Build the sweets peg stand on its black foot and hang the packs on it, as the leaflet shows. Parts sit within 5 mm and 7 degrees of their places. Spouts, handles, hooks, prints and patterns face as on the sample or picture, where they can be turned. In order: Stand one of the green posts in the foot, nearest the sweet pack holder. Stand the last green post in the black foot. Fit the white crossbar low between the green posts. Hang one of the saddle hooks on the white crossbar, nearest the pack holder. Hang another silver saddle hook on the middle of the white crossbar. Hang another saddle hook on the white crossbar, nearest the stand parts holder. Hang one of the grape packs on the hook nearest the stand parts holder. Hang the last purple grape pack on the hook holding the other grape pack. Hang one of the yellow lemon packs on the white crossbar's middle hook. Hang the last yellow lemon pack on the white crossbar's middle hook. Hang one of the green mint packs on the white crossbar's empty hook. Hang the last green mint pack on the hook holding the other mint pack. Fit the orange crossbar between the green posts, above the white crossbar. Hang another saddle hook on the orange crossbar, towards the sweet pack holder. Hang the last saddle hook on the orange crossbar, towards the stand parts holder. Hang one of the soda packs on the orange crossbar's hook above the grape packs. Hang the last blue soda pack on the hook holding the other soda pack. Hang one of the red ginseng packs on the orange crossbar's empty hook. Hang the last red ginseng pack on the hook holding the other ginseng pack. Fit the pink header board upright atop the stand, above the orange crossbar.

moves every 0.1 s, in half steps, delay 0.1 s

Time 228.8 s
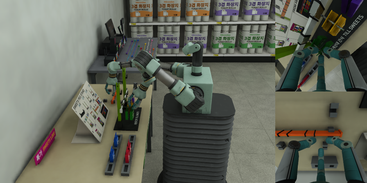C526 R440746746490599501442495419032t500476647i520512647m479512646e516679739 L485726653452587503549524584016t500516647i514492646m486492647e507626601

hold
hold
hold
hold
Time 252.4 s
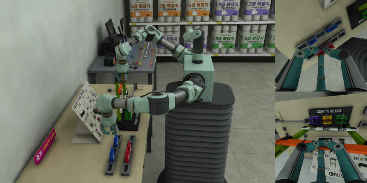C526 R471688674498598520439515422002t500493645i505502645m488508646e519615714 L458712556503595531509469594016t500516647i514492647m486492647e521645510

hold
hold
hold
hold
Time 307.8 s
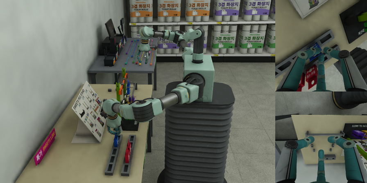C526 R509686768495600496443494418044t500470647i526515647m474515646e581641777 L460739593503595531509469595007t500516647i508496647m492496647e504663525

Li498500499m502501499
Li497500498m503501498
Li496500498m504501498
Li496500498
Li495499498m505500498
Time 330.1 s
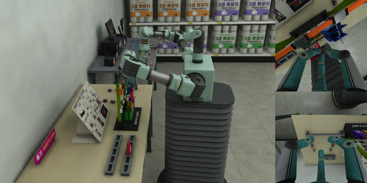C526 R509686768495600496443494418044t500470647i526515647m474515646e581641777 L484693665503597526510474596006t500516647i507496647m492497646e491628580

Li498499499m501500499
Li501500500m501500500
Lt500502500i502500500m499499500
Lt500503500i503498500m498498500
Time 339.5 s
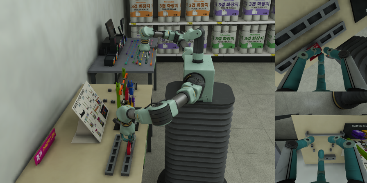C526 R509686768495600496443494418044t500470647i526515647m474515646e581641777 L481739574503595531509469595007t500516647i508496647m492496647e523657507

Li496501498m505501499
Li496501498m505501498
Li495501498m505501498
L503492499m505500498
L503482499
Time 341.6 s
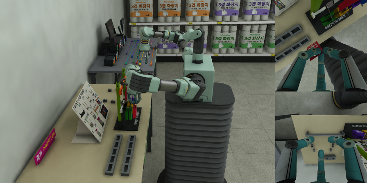C526 R509686768495600496443494418044t500470647i526515647m474515646e581641777 L491699627502597525509475596006t500516647i508496647m493496647e499628546

L513454625498500499500
L512460627497500501500
L507470624
L503482615497500501500
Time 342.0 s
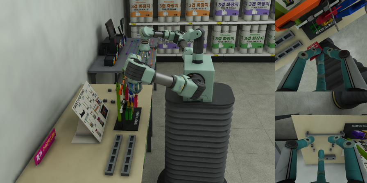C526 R509686768495600496443494418044t500470647i526515647m474515646e581641777 L493692648502597523509477597006t500516647i508496647m493496647e494622568

L497492593
L496500567
L497502537
L500500516
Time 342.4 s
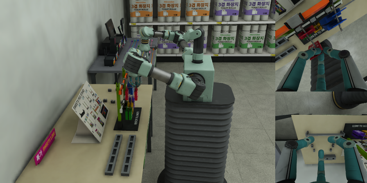C526 R509686769495600496443494418044t500470647i526515647m474515646e581641777 L492691664502598521509479597006t500516647i508496647m493496647e493623582

hold
hold
hold
hold
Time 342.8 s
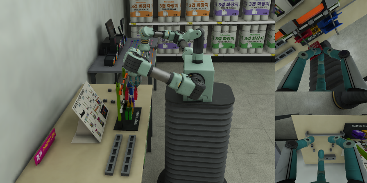C526 R509686768495600496443494418044t500470647i526515647m474515646e581641777 L492691665502598522509478597006t500516647i508496647m493496647e493623582

hold
L502498497
L501498494
hold
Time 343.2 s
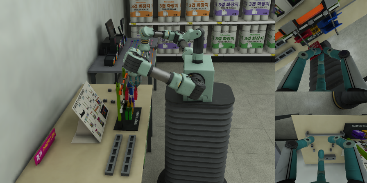C526 R509686768495600496443494418044t500470647i526515647m474515646e581641777 L492691665502598522509478597006t500516647i508496647m493496647e493623582

hold
hold
hold
L497498498
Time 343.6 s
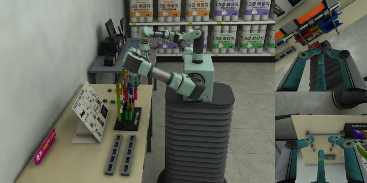C526 R509686768495600496443494418044t500470647i526515647m474515646e581641777 L492691665502598522509478597006t500516647i508496647m493496647e493623582

L490500497498500499500
L485500498
L480500498
L479500500
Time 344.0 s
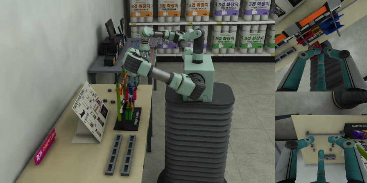C526 R509686768495600496443494418044t500470647i526515647m474515646e581641777 L490691665503598521509479597006t500516647i508496647m493496647e493623583

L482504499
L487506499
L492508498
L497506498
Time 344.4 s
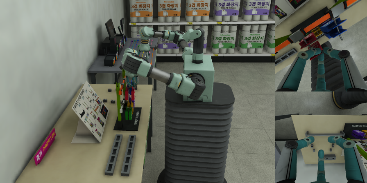C526 R509686768495600496443494418044t500470647i526515647m474515646e581641777 L487692665503598521509479597006t500516647i508496647m493496647e492624583

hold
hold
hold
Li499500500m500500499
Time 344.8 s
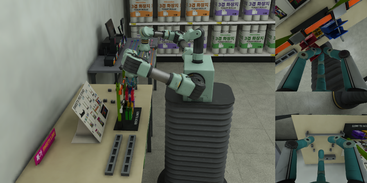C526 R509686768495600496443494418044t500470647i526515647m474515646e581641777 L486693665503598521509479597006t500516647i508496647m493496647e492625583

Li499500500m500500499
L501496498t500501500i501500500m500499500
Lt500503500i502499500m499499500
L502488501499502502500t500504500i503498500m498498500
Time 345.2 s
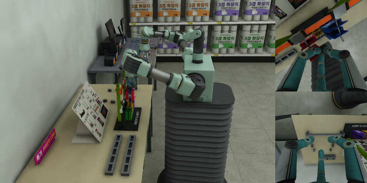C526 R509686768495600496443494418044t500470647i526515647m474515646e581641777 L486693665503598521509479597008t500517647i509496647m492496647e492625583

L503480502498504503500t500501500m498498500
L506472501496510511500t500498500i504497500m496498500
L507472500491514520500t500497500m495497500
L510478494486520529500m496498500e528450528
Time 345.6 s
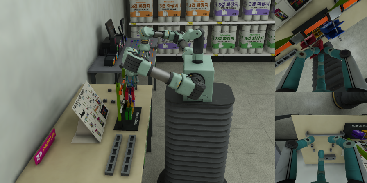C526 R509686768495600496443494418044t500470647i526515647m474515646e581641777 L487689666499598519514482597014t500517647i512493647m488493647e494621585

L510486490484522532500e530448531
L508492486484526535500
L509496484484526535500
L507496483484526535500
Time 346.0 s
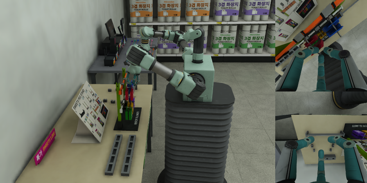C526 R509686768495600496443494418044t500470647i526515647m474515646e581641777 L487688664482598511530495595016t500516647i514493647m486492647e499613589

L509498484483524534500
L510502487483524534500
L510506487483524534500
L510508490485524533500
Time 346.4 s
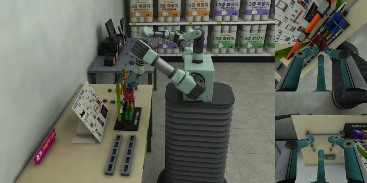C526 R509686768495600496443494418044t500470647i526515647m474515646e581641777 L488688662466594505541510591016t500516647i514493647m486492647e503608592

L508510491486522529500
L501514494491516520500
L491516495
L483512497
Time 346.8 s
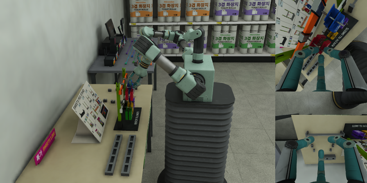C526 R509686768495600496443494418044t500470647i526515647m474515646e581641777 L488690661453588503549523584016t500516647i514493647m486492647e507604598

L480506498499500502500
L485500498
hold
hold
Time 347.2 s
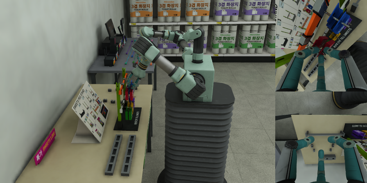C526 R509686768495600496443494418044t500470647i526515647m474515646e581641777 L485692661452588503549524584016t500516647i514493647m486492647e506605598

hold
hold
hold
hold
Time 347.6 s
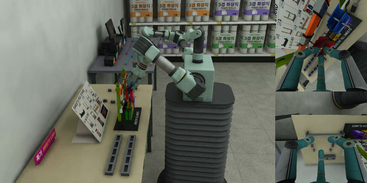C526 R509686768495600496443494418044t500470647i526515647m474515646e581641777 L485692661452588503549525584016t500516647i514493647m486492647e506605599

hold
hold
hold
hold
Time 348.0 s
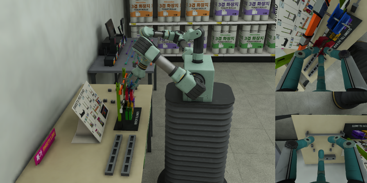C526 R509686768495600496443494418044t500470647i526515647m474515646e581641777 L485692661452588503549524584016t500516647i514493647m486492647e506605599

hold
hold
hold
hold
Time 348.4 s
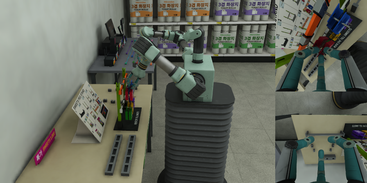C526 R509686768495600496443494418044t500470647i526515647m474515646e581641777 L485692661452588503549524584016t500516647i514493647m486492647e506605599

hold
hold
hold
hold
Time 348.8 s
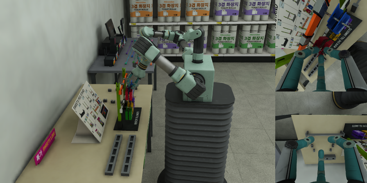C526 R509686768495600496443494418044t500470647i526515647m474515646e581641777 L485692661452588503549524584016t500516647i514493647m486492647e506605599

hold
L497498501502500501500
L494496503
L491496504
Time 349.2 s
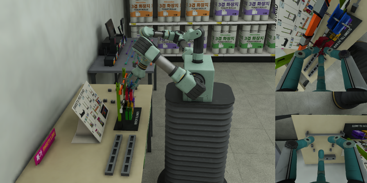C526 R509686768495600496443494418044t500470647i526515647m474515646e581641777 L485692661452587503549524584016t500516647i514493647m486492647e506605599

hold
L505494499
L516490496
L526476494
